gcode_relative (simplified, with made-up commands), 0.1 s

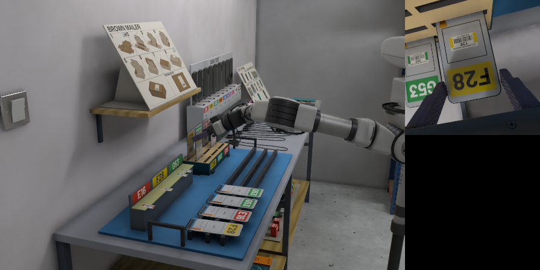R 808 -468 155, 81 -36 -47, 41 91 -1, 76. Camera 894 1137 632, -6 -96 -28, -100 6 -1

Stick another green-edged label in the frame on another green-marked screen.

G91 G1 X-3.5 Y2.1 Z1.9 A0.2 B0.2 C0.0 S76.1
